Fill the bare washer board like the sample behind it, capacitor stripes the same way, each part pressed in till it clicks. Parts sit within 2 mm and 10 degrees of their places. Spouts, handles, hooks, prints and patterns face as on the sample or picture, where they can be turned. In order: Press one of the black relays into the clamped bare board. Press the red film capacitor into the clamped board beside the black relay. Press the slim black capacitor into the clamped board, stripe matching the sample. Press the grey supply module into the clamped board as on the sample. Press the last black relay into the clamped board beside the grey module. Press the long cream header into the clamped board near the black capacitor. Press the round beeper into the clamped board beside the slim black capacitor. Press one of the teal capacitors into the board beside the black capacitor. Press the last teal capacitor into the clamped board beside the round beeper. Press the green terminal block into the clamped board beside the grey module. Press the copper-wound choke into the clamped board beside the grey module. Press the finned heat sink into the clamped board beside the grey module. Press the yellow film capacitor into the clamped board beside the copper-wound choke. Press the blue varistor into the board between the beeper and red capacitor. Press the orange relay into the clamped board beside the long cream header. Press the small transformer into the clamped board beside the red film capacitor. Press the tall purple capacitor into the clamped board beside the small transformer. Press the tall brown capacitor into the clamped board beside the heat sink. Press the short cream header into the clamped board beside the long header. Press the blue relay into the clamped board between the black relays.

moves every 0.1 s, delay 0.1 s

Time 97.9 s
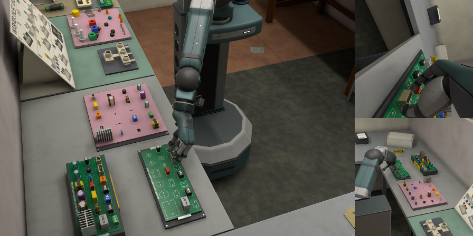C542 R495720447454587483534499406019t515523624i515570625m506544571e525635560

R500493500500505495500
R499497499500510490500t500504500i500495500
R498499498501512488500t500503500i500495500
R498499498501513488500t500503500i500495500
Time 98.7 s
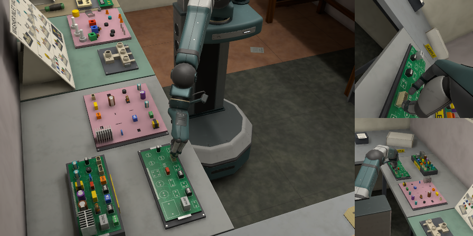C542 R496718447474597494507496400007t515530624i516560626m507544574e524637559

R498500500501513489500t500498500i501495500
R498500500501514489500i500495500
R497501499501514489500t500501500i500498499
R497502500501513490500t501507499i501495498m500500499
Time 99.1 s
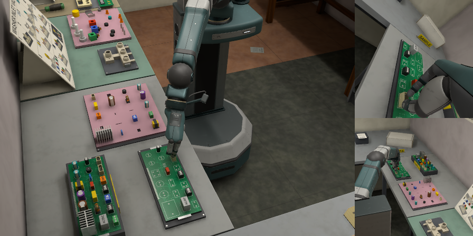C542 R495718447490600499486497401004t515530624i516554626m507544574e522639559

R499504500500508494500t500505500i500498499m500499500
R500505500t500502501i500499501
R501510501t500503499i500499500
R501516501t501507498i501496498m500500497
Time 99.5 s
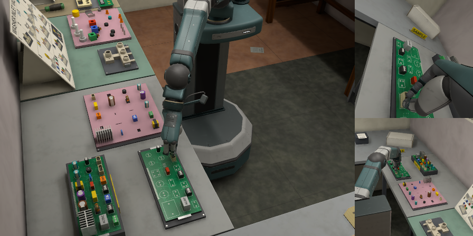C542 R495718447500600500473500404000t515533625i517550625m507543574e522641558

R501522502t501511496i501493496
R501526502i501494497m500500497
R500526500i501496498m500500497
Rm500500497
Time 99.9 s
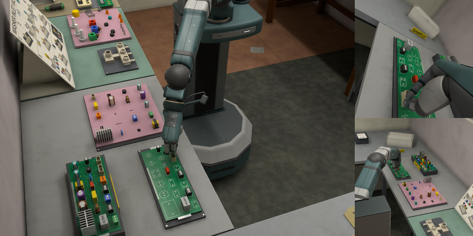C542 R495719448500600499473499404000t515536623i517547623m507543571e522641558

Rm500500497
Rm500500497
R501524499m500500497
R501516499
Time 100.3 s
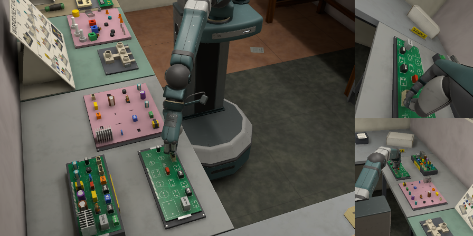C542 R495720448500600499473499404000t515536623i518547623m507543567e521642558

R500505499m500501497
R499486500
R497466505500500500500t501507498
R487463524499502500500t501502499i500501500m500500502
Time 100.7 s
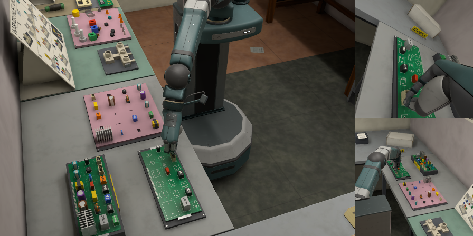C542 R495718448500600501473501404000t515537623i518548623m507544564e522640559

R477475543500504501500t500495501i498512502m500499507
R470488552500506501500t500490502i497518502m500499509
R469495554501507501500t500490502i498516502m500500508
R469499555501507501500t500493501
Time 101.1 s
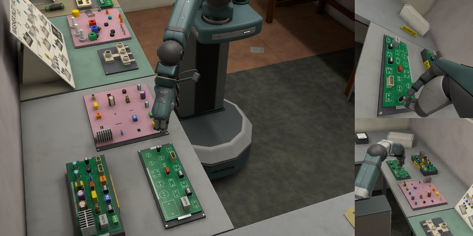C542 R486706463499600500468499405003t515533624i516558625m507543570e520622570

R468501555501507501500
R468502555501507501500
R468503555501508501500
R467503555501509500500
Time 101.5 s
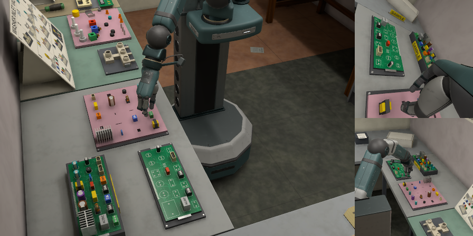C542 R472706490498600500457499410014t515526625i515567626m507544574e517608586

R467503555501509500500
R467504555501509501500
R467504555501509501500
R469503552502509500500
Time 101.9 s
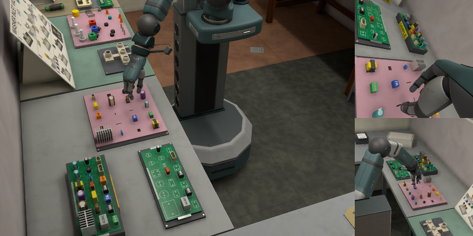C542 R460708510497600501446499416014t515526625i515567626m507544574e515604595

R472502547501509500500
R478502536501507501500
R485502524501504501500
R492501513501502500500
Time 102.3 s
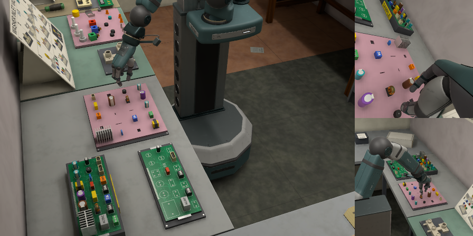C542 R449709529496600502436499423014t515526625i515567626m507544574e513601602

R496500505
hold
hold
hold
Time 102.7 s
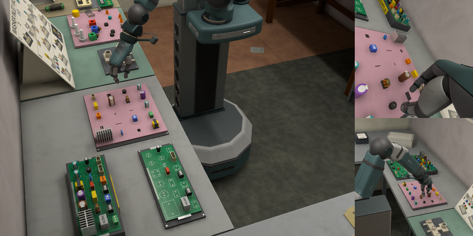C542 R447709532496600503434500425014t515526625i515567626m507544574e513600604

hold
R502508502
R503517503
R502525502
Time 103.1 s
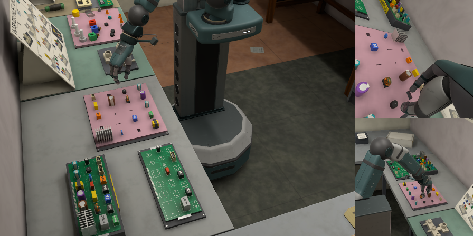C542 R447712533496600503434500425014t515526625i515567626m507544574e512601603

R501529501
R501525501
R501516500t500507500i500494500
R500508500
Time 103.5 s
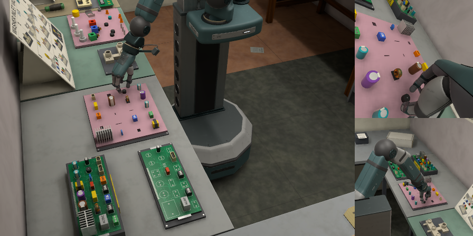C542 R448722534497600503434500425014t515526625i515567626m507544574e508604599

R500505500t500506500i500493500
Rt500506500i501493500
Rt500502499i500497499
Rt500506498i501493497m500500499
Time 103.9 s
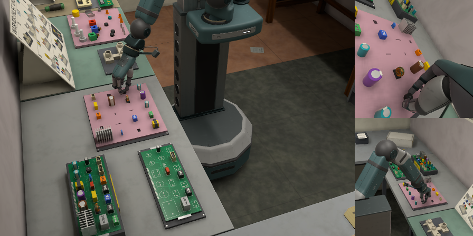C542 R448723533496600503434500425004t515533625i515561627m507544574e507605598

Rt501510497i502489496m500500497
Rt501512496i502488496
Rm500500497
R500499500t501512496i502488496m500500497
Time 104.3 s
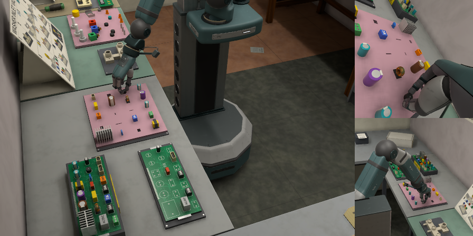C542 R448723533496600503434500425003t515533624i516559625m507544571e507605598

R500491500m500500497
R500480499
R502464495m500500497
R506456486499499499500
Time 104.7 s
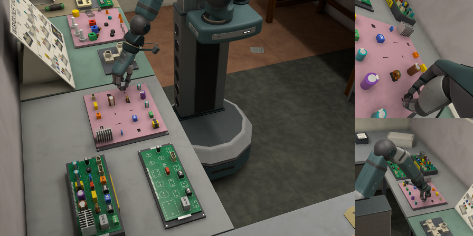C542 R448718533497600503434500425003t515534624i516559625m507544568e509604600

R514466467498498497500m500500497
R521482449498498495500
R524493440498498493500m500500497
R526498439497499493500
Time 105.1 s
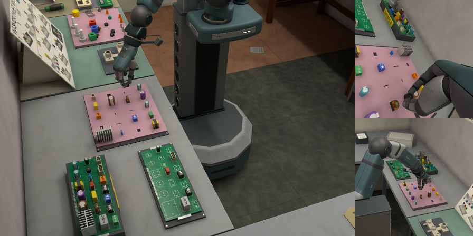C542 R454705517502600501436502423003t515534624i516559625m507544565e514601600

R527501439497499494500
R527502438498499494500
R526503438498500494500
R527504438498501494500
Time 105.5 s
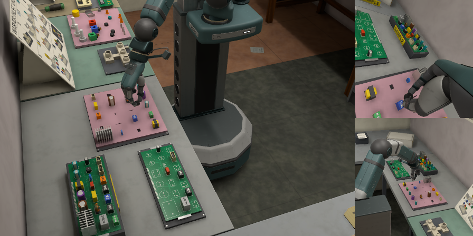C542 R466705491512599498438506422003t515534624i516559625m507544563e514610586

R527504438498502494500
R526504439498502494500
R525504442498502494500
R523504447498502495500
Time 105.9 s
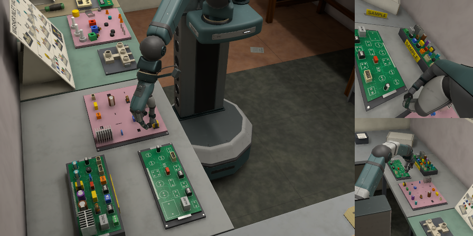C542 R477707465521598496437511423003t515534624i516559625m507544563e514624571

R517503459499502496500
R511502472
R507501486499501499500
hold
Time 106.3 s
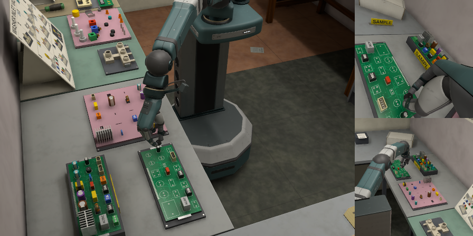C542 R484708449526596495436513424003t515534624i516559625m507544563e516643559

hold
R500499500499500500500
hold
hold
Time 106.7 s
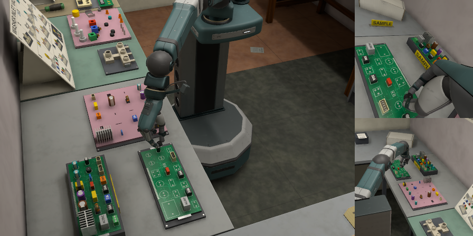C542 R484708449526596494436513425003t515534624i516559625m507544563e516643559

R499508500
R499517500
R500526500
R500528500
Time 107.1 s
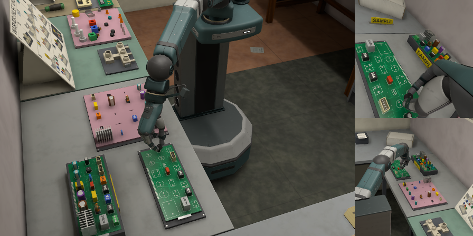C542 R484714449526596494436513425003t515534624i516559625m507544563e516645558

R500523500
R500514500
R500507500
R500504500
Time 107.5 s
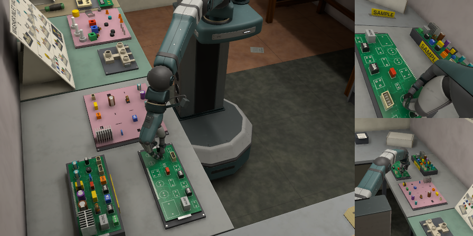C542 R484721449526596494436513425003t515534624i516559625m507544563e515648557

R500503500
R500502500
R501502500498501500500t502512497m500501499
R501501501496501501500
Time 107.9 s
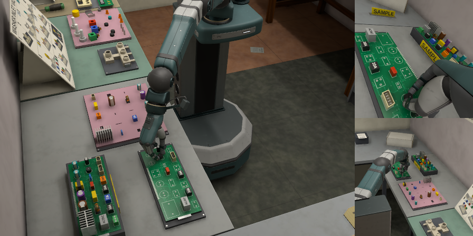C542 R484722448526596493435512425003t515534624i516559625m507544563e515649557

R500501501495501501500
R501501501495501501500
R501501501495501501500
R501501501495501501500
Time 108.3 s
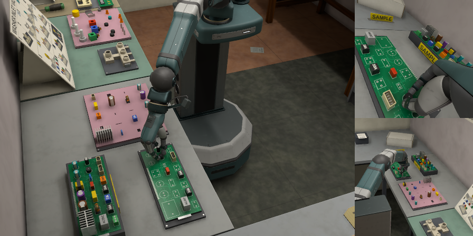C542 R485722449525596486434506425004t516533625i516558625m507545562e516644559

R501501501495501501500
R501501500495500501500
R502501500496500501500
R502502500496500501500
